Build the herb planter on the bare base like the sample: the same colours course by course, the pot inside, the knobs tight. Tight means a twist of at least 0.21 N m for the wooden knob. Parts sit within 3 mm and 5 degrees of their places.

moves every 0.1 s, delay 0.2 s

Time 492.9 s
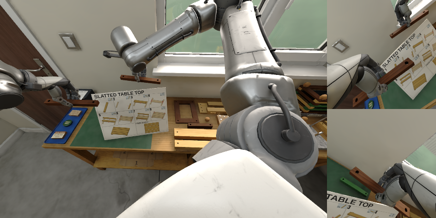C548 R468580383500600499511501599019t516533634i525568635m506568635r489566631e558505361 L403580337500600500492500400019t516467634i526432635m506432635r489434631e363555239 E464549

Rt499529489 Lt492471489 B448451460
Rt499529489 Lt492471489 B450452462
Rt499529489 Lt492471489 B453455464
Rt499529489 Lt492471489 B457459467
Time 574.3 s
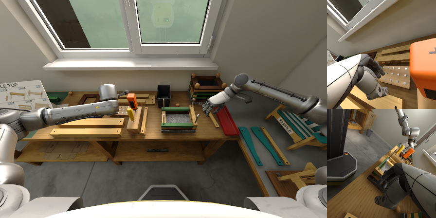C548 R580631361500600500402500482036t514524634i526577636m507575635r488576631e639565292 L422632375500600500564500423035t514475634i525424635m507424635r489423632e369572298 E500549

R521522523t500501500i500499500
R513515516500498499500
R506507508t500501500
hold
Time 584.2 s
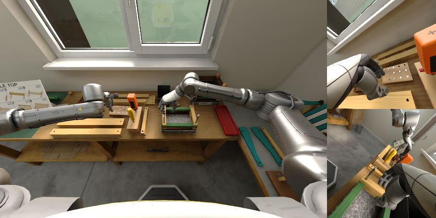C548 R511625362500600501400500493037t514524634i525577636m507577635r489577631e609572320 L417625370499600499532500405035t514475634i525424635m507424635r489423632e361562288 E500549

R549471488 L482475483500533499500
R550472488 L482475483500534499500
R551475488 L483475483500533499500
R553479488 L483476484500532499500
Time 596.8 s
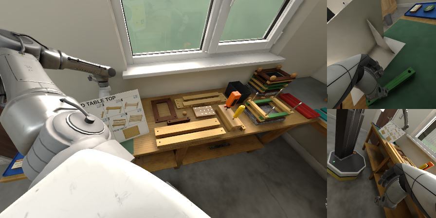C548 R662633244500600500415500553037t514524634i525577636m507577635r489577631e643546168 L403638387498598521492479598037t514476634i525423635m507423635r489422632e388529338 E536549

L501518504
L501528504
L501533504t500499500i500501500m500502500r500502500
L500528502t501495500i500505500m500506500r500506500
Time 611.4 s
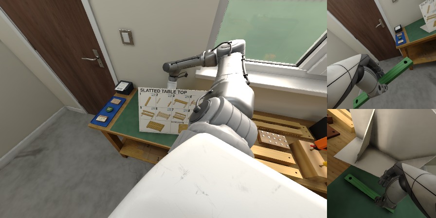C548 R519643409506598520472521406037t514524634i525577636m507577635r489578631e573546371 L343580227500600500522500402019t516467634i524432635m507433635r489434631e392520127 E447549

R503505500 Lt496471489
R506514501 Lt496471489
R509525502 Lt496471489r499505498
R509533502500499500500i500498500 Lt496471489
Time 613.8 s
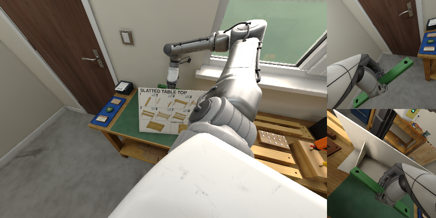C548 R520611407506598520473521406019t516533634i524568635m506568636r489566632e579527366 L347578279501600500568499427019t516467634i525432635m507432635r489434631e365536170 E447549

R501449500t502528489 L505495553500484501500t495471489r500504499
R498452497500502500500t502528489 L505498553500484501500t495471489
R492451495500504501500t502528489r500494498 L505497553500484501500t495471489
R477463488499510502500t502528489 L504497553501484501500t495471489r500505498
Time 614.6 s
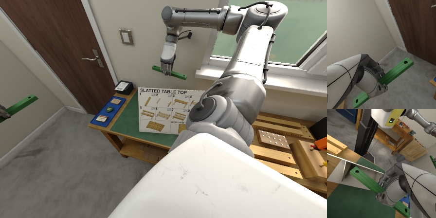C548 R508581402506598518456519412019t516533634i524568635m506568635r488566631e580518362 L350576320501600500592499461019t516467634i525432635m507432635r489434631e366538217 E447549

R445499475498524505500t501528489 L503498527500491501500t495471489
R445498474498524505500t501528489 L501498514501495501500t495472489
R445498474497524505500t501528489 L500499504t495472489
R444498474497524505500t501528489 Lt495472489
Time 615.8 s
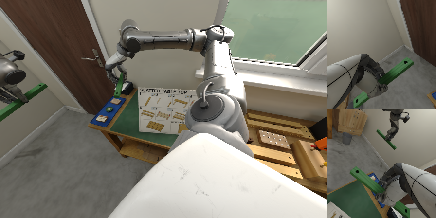C548 R441580373502600503401502490019t516533634i524568635m506567635r488565631e556535377 L351575336500600500597500476019t516467633i525432635m507432635r489434631e376537240 E447549

R469499484499514502500t500529489r500494498 Lt495472489
R482499490500508502500t500529489i499483494m500491496 Lt495471489m499508497
Rt500529489 Lt495471489i498517494
R499499498t500528489i498484494 Lt495471489
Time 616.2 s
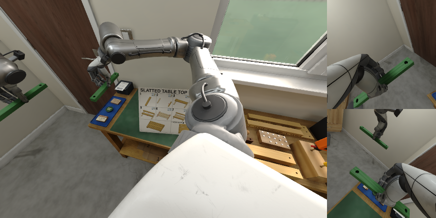C548 R426580367501600500401501514019t516533634i524568635m506567635r488565631e539542380 L352575336500600500597500476019t516467633i525432635m507433635r489434631e376537240 E447549

Rt499528489 Lt495471489
Rt499528489 Lt495471489
Rt499528489r501493497 Lt495471489r500504499
R500499497t499529489 Lt495472489
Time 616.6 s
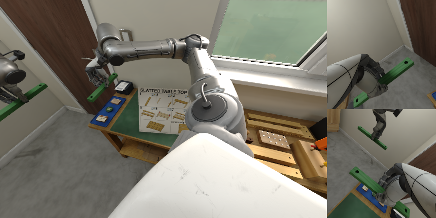C548 R425580366500600500401500515019t516533634i524568635m507567635r488565631e536543380 L352575336500600500597500476019t516467634i526432635m507433635r489434631e376537240 E447549

R500499497t499529489i498483494 L500499497t495472489
R500499497t499530489r500494498 Lt495472489r500505498
Rt499530489 Lt495472489
Rt499529489 L500499498t495472489
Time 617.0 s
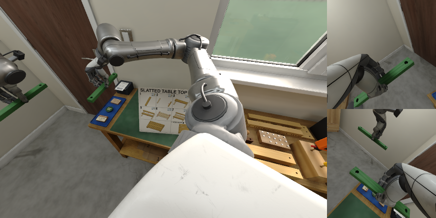C548 R425580366500600500401500515019t516533634i524568635m507567635r489565631e536543380 L351575336500600500597500476019t516467633i526432635m507432635r489434631e376537240 E447549

R500499498t499529489 Lt495472489e501497502
Rt499529489 Lt495472489
Rt499529489 Lt495472489
Rt499529489 Lt495472489 B499500499
Rt499529489i499484494 Lt495472489 B496497494
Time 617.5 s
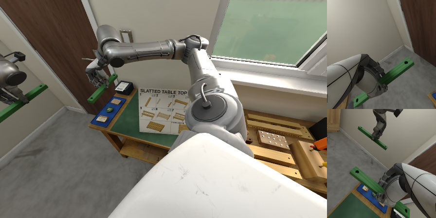C548 R424581366500600500401500515019t516533634i524568635m507567635r489565631e536544380 L351577336500600500597500476019t516467633i526432635m507433635r489434631e376537239 E447549

Rt499529489r500494497 Lt495472489 B490493483
R502498499500500500500t499529489 Lt495472489 B482489471
Rt499529489 Lt495472489i497517493 B474485460
Rt498529489r500494498 Lt495472489 B467481450
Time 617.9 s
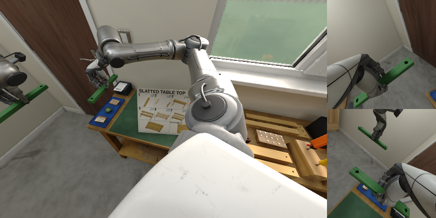C548 R425582366500600500401500515019t516532634i525568635m507567635r489565631e541544380 L352577336501600500597499476019t516467633i526432635m507433635r489434631e379537241 E447549

Rt498529489r500495498 Lt495472489 B461478440
Rt498528489 Lt495471489r500504499 B455476431
Rt498528489 Lt495471489 B451474425
Rt498528489 Lt495471489 B448472420
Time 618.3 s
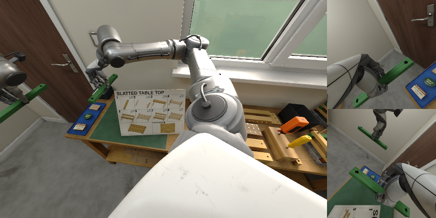C548 R425581365500600500401500515019t516533634i525568635m507567635r489565631e537544380 L352577335500600500597500476019t516467633i525432635m507433635r489434631e376537239 E447549

Rt498529489 Lt495471489 B447471418
Rt498529489 Lt495471489r500505498 B446471416
Rt498529489 Lt495471489 B445472416
Rt498529489 Lt494471489 B446472418
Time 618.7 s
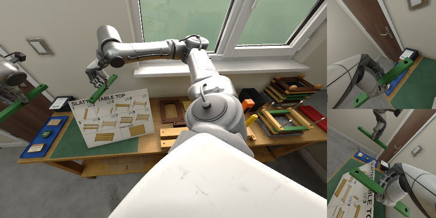C549 R425581365500600500401500515019t516532634i525568635m507567635r489566631e544544379 L352576335500600500597500476019t516467634i525432635m507433635r489434631e379537242 E447549

Rt498529489 Lt494471489r500504499 B450473423
Rt498529489 Lt494471489 B454475429
Rt498529489 L498500498t494471489 B459477435
Rt498529489 Lt494471489r500505498 B464480444
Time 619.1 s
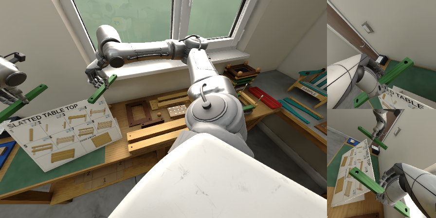C548 R424581365500600500401500515019t516532634i525568635m507567635r489566631e541544379 L351576335500600500597500476019t516467634i525432635m507433635r489434631e377537242 E447549

Rt498529489 Lt494471489 B471483454
R499499498t498529489 Lt494471489 B478487465
Rt498529489 Lt494471489 B486491477
Rt498529489r500494498 Lt494471488r500504499 B493496489
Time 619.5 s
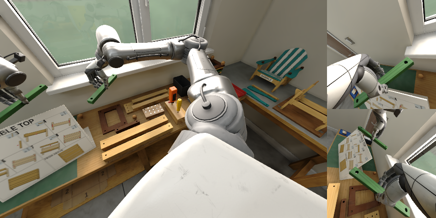C548 R424581365500600500401500515019t516532634i525568635m507567635r489566631e534544380 L351576335500600500597500476019t516467634i525432635m507433635r489434631e375537239 E447549

Rt498529489 Lt494471488m500509496 B498496493
Rt498529489 Lt494471489 B499491487
Rt498529489 Lt494472489r500505498 B497483476
Rt498529489 Lt494472489m500508497 B494475464
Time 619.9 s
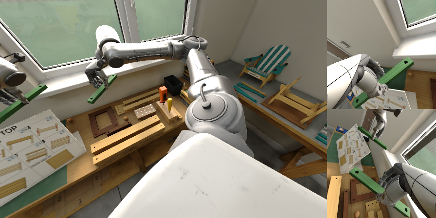C548 R424581366500600500401500515019t516532634i525568635m507567635r489566631e537544382 L351577336500600500597500476019t516467633i525432635m507433635r489434631e376537241 E447549

Rt498529489 Lt494471489 B492468453
Rt497529489 Lt494471489 B490461443
Rt497529489 Lt494471489 B489456436
Rt497529489 Lt494471489 B488451429
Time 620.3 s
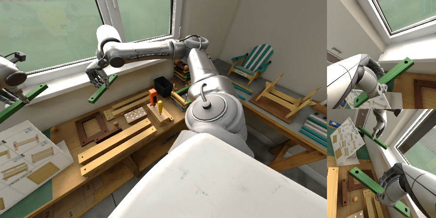C548 R425581366500600500401500515019t516532634i525568635m507567635r489566631e537544381 L352577336500600500597500476019t516468633i525433635m508433635r489434631e376537240 E447549

Rt497529489 Lt494471489 B486448423
Rt497529489 Lt494471489 B485445418
Rt497529489 Lt494471489 B485444416
Rt497529489 Lt494471489 B485443416
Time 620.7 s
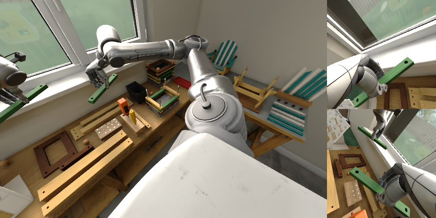C548 R425582366500600500401500515019t516532634i525568635m507567635r489566631e544544382 L352577336500600500597500476019t516468633i525432635m508433635r489434631e379537245 E447549

Rt497529489 Lt494471489 B485444417
Rt497529489 Lt494471489 B485446420
Rt497529489 Lt494471489 B486450425
Rt497529489 Lt494471489 B488454432
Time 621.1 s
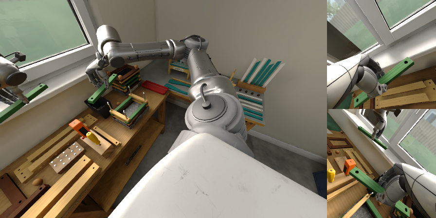C549 R425581365500600500401500515019t516532634i525568635m507567635r489566631e536544380 L352576335500600500597500476019t516468633i525433635m508433635r489434631e376537238 E447549

Rt497529489i498483494 Lt494471489 B490459440
Rt497528489 Lt494471489 B492465449
Rt497528489 Lt494471489 B494473459
Rt497528489 Lt494471489 B496480470
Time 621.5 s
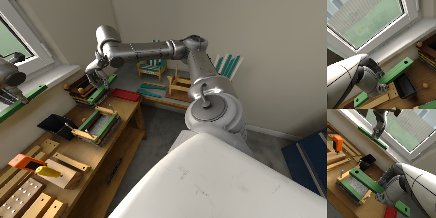C549 R424581365500600500401500515019t516532634i525568635m507567635r489566631e539544380 L351576335500600500597500476019t516468633i525433635m508433635r489434631e376537241 E447549

Rt497529489i498484494 Lt494471489 B497488482
Rt497529489 Lt494471489
Rt497529489 Lt494471489
Rt497529489i497484494 Lt494471489m499508496
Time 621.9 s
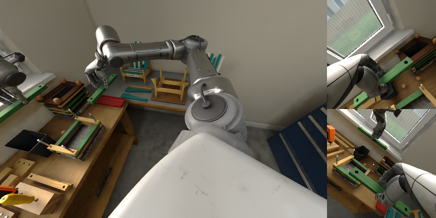C549 R424581365500600500401500515019t516532634i526567635m507567635r489565631e535544380 L351576335500600500597500476019t516468633i525433635m508433635r489434631e374537238 E447549

Rt497529489 Lt494471489
Rt497529489 Lt494471489
Rt497529489 Lt494471489r500504499
Rt497529489r501494497 Lt494471489
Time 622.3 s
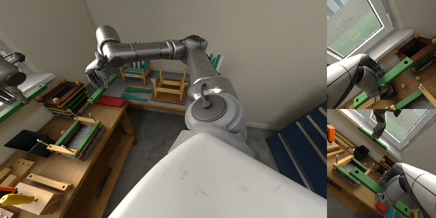C548 R424581366500600500401500515019t516532634i525568635m507567635r489565631e536544381 L351577336500600500597500476019t516468633i525433635m507433635r489434631e376537240 E447549

Rt497529489 Lt494471489
Rt496529489 Lt494471489r500505498
Rt496529489r500495498 Lt494471489
Rt496529489 Lt494471489
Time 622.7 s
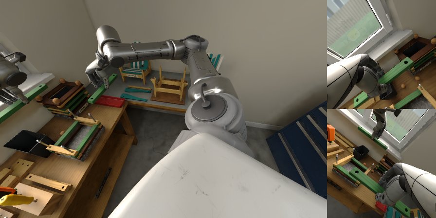C548 R424581366500600500401500515019t516532634i524568635m507567635r489565630e536544380 L351576336500600500597500476019t516468633i525432635m507433635r489434631e375537239 E447549

Rt496529489 Lt494471489r500504499 E511500
Rt496529489 Lt495471489 E536500
Rt496529489 Lt494471489 E571500
Rt496529489 Lt494471489r500505498 E605500
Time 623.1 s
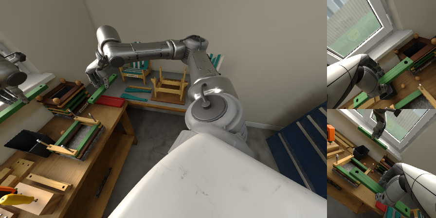C548 R427581367500600500401500517019t516532634i524568635m507567635r489565630e538544380 L353576338500600500597500474019t516468633i525432635m507433635r489434631e376537241 E448549

Rt496529489 Lt494471489 E630500
Rt496529489 Lt494471489 E640500
Rt496529489 Lt495471489 E634500
Rt496529489 Lt495471489r500504499 E611500
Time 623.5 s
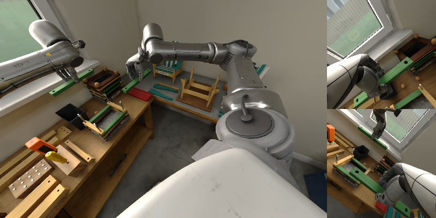C548 R487581386500600500417500555019t516532634i524568635m507567635r489565630e595544352 L408576389500600500578500438019t516468633i525433635m507433635r489434631e390537291 E472549

Rt496529489 Lt495471489 E576500
Rt496529489 Lt495471489
Rt496529489 Lt494471489r500505498
Rt496529489 Lt494471489
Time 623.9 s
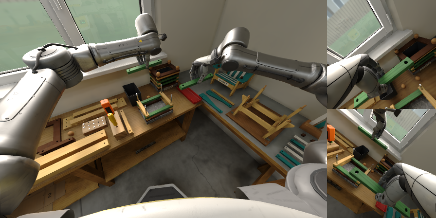C548 R555581377500600500449500586019t516532634i524568635m507567635r489565630e637544300 L485576414500600500543500410019t516468633i525432635m507433635r489434631e426537334 E498549

Rt496529489r500496498 Lt495471489
Rt496529489 Lt495471489m499508497
Rt496529489 Lt495471489
Rt496529489 Lt495471489
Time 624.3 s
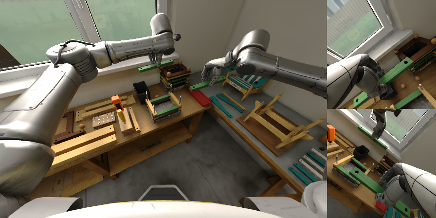C548 R560581375500600500452500588019t516532634i524568635m507567635r489565630e639544295 L492576415500600500540500408019t516468633i525432635m507433635r489434631e430537337 E500549

Rt496529489 L499507498499500499500t495471489
Rt496529489r500496499 L500519498497500498500t494471489
Rt496529489 L501535498494500498500t494471489r500504499
Rt495529490 L502548498492500497500t494471489
Rt495529490 L502555497491500496500t494471489e508528500
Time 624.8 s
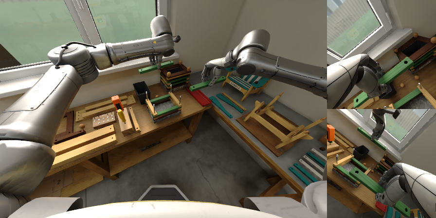C548 R560581375500600500452500588019t516532634i524568635m507567635r489565630e639544295 L492580414501600498540498408019t516468633i525432635m507433635r489434631e430539337 E500549

Rt495529489 L502554497492500496500t494471489r500505498
Rt495529489 L501544497493501497500t494471489
Rt495528489 L501532497495501497500t494471489
Rt495528489 L500518498497500498500t494471489
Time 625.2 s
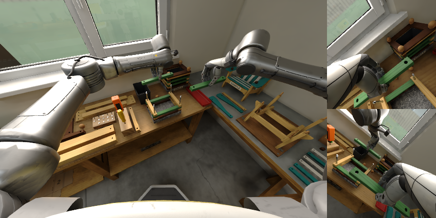C548 R560581375500600500452500588019t516532634i524568635m507567635r489566630e639544295 L494604413506599485539484410019t516468633i525432635m507433635r489434631e433552337 E500549

Rt495528489 L499507498t494471489
Rt495529489 Lt494471489
Rt495529490 L499498499t494471489
Rt495528490 Lt494471489
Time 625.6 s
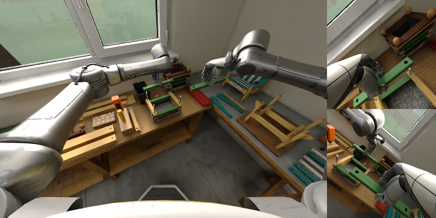C548 R560581375500600500452500588019t516532634i524568635m507567635r489566630e639544295 L494611413508598480539479410019t516468633i525432635m507433635r489434631e434555337 E500549

Rt495529489 L500502496502501501500t494471489
Rt495529489 L501507492505502502500t494471489
Rt495528489 L501511492505502503500t494471489
Rt495529489 L500511495t494471489
